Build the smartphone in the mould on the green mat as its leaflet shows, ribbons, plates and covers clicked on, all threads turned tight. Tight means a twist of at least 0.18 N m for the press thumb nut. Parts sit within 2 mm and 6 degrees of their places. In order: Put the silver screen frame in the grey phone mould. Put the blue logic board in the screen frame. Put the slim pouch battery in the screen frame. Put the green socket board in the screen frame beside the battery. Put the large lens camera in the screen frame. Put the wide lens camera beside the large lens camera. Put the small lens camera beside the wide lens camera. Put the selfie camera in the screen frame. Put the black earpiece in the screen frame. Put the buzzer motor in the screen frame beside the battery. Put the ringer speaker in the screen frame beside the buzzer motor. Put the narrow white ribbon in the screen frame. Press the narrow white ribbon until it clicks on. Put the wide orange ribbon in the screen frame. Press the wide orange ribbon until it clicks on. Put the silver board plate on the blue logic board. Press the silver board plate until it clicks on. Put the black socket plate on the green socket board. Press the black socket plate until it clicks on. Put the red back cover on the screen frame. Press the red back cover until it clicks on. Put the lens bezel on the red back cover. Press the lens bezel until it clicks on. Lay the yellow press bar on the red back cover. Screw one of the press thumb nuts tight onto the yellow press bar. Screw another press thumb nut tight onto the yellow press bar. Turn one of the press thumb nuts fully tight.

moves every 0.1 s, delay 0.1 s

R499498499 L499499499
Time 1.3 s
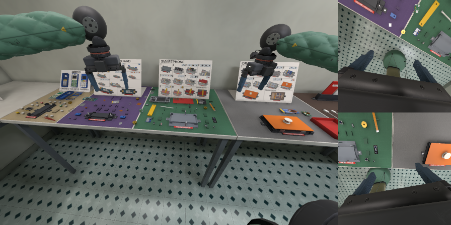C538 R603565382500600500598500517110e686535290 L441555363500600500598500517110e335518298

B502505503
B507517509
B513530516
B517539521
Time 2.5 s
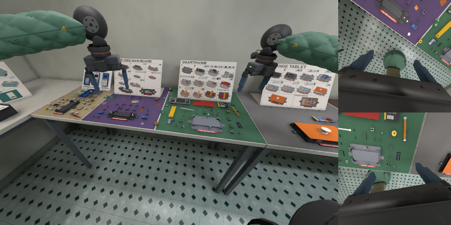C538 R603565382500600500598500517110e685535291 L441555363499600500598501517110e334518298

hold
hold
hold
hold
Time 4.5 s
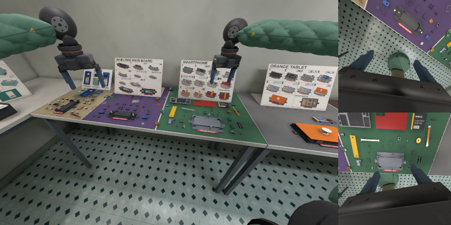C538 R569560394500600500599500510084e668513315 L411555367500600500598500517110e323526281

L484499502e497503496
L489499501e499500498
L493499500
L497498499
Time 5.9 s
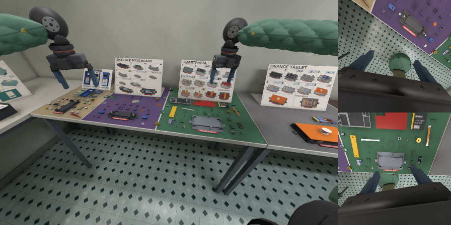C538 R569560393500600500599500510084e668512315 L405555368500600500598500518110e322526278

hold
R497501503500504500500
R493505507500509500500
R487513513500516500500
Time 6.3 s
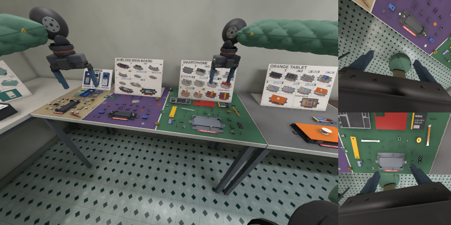C538 R567561395500600500600500504084e667512317 L405555368500600500598500518110e321526278

R480520520500523500500e477490525
R474527528500531500500e469488532
R469531534501537500500e462490539
R467534536501540500500e459493541
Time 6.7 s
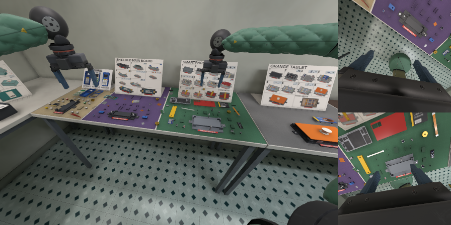C538 R557573407500600499592499461084e656507328 L405554368500600500598500518110e322526278

R466536537501542500500e455495542
R465537539501543500500e451499543
R465536539501543500500e449502542
R465537539501543501500e447505541
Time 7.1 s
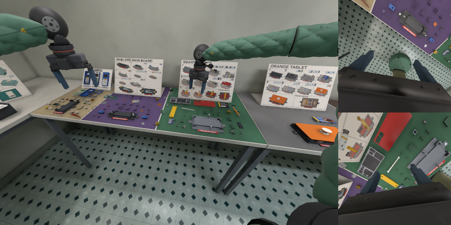C538 R542589424501600499550499414084e637505344 L406554368500600500598500518110e322526277

R467536537501541501500e450512538
R471536533501537500500e459528536
R475536528501532500500e464532532
R482532521501524500500
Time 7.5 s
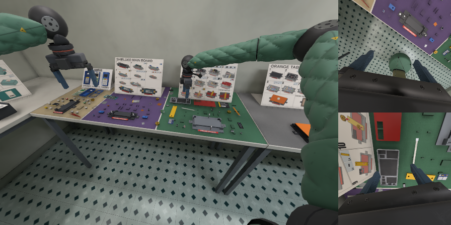C538 R531603437501600499503499400084e624510355 L406554368500600500598500518110e322526277

R489525514502515500500
R495516506502508501500
R499509501501503501500
R500503499
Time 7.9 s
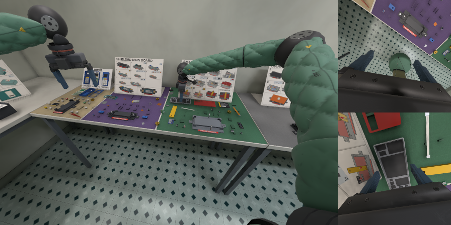C538 R526614442500600500482500402084e616517361 L406554367500600500598500518110e322526277

hold
hold
R501499500
hold
hold
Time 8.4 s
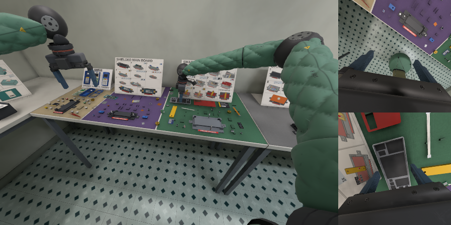C538 R526614442500600500482500402084e615517361 L406554367500600500598500518110e322526277

hold
hold
hold
R502499499
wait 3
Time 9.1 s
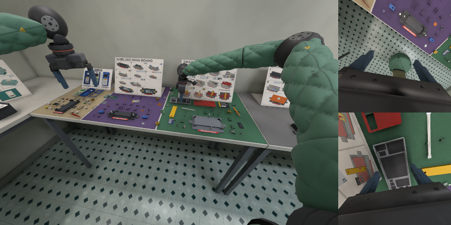C538 R526614442500600500482500402084e616517361 L406554367500600500598500518110e322526277

R500499499
R498500500
R497501500
R496502499
R497503499
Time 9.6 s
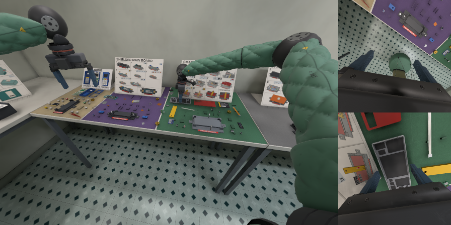C538 R525615443500600500482500402084e614518362 L406554367500600500598500518110e322526277

R499503499
R501504499
R501504499
R501504500
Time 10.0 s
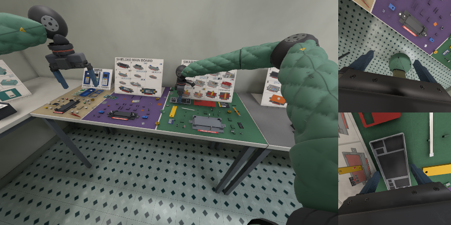C538 R524618442500600500482500402084e614519363 L406554367500600500598500518110e322526277

R501504500
R501505499
R501505499
R501498499
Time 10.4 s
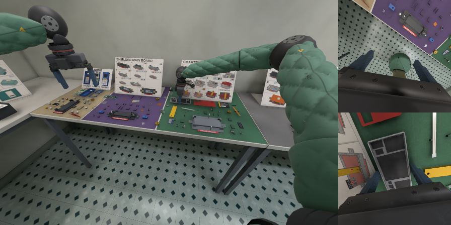C538 R524620443500600501482501402084e614520363 L406554368500600500598500518110e322526277

hold
hold
hold
hold
hold
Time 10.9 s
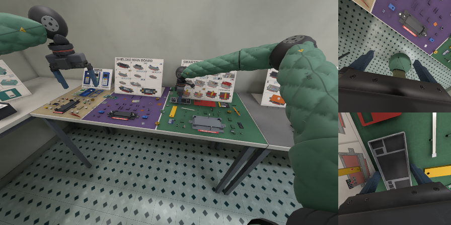C538 R524619443500600500482500402084e614520363 L406554367500600500598500518110e322526277

hold
R501498499500500500494
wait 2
R501499499500500500494
R501499499500500500494
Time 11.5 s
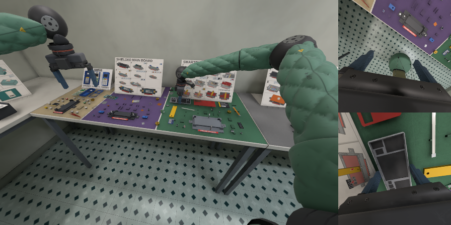C538 R524619443500600500482500402076e614519363 L406554367500600500598500518110e322526277

hold
hold
R501499499500500500494
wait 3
R501495499
R501491499
R501482499
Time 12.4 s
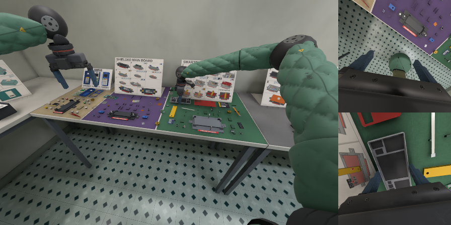C538 R524618442500600500482500402076e614519363 L406554367500600500598500518110e322526277

R502476498
R505472492
R509472484
R515477474e516490489
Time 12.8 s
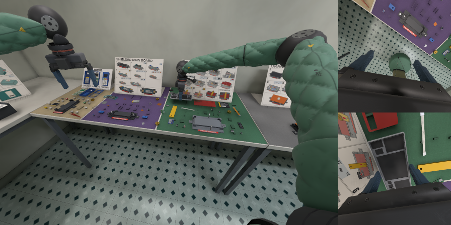C538 R526607439500600501482501402076e618514359 L406554367500600500598500518110e322526277

R521484465e523491485
R526491456e531496481
R529496450499500500500e540510479
R529498448e543519478
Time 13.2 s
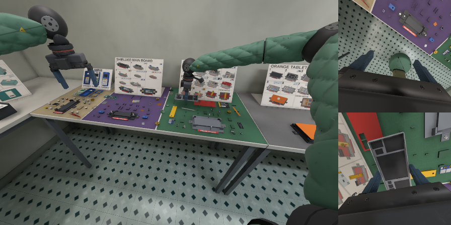C538 R536603422500600501482501402076e634512349 L406554368500600500598500518110e322526277

R530499448e541515475
R530499447e538509472
R531499446e537509470
R529501447e537520471
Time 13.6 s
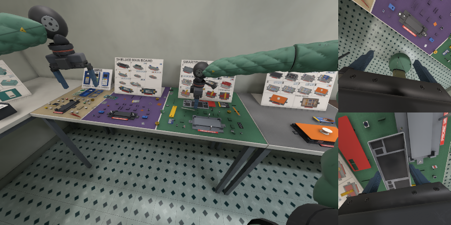C538 R548603400500600501482501402076e653516335 L406554368500600500598500518110e322526277

R527503451e535528473
R524509459
R518514468
R511517479
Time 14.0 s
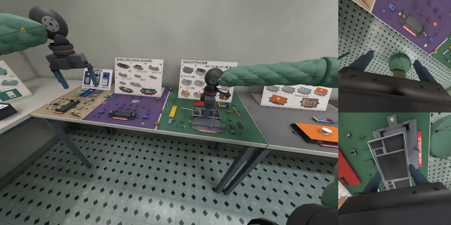C538 R558607383500600500482500402076e667526324 L405554368500600500598500518110e321526278

R506517487
R502513494
R500509497
R500503499
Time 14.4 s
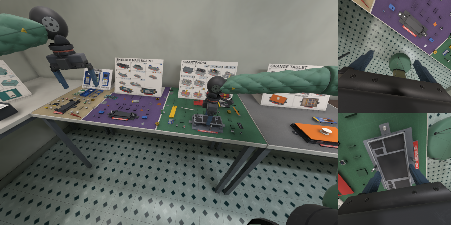C538 R559613379500600500482500402076e669529322 L405554368500600500598500518110e322526278

hold
hold
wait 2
R500500499
R500501499
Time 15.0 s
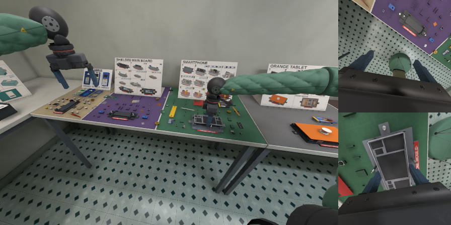C538 R560614379500600500482500402076e669530322 L405554368500600500598500518110e322526278

hold
R500499499
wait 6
R499499499
R499500500
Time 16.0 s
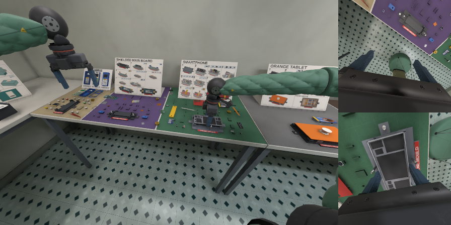C538 R560614379500600500482500402076e669530322 L405554368500600500598500518110e322526278

R500502500
R500504499e495498506
R500505498
R500497499
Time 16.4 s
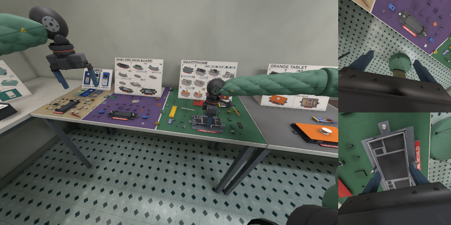C538 R560615380500600500483500402076e668530323 L405554368500600500598500518110e322526278

hold
hold
hold
hold
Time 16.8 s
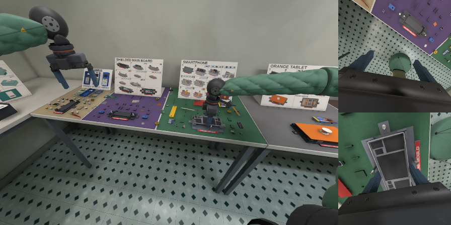C538 R560615380500600500482500402076e668529323 L405554368500600500598500518110e322526278

hold
R500497499
R500495499
hold
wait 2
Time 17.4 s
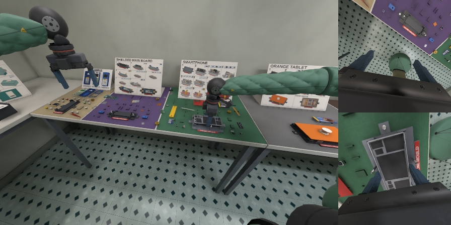C538 R560614380500600500482500402076e668529322 L405554368500600500598500518110e322526278

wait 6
R499500499500500499500
R499502499
R500504499
R500504499
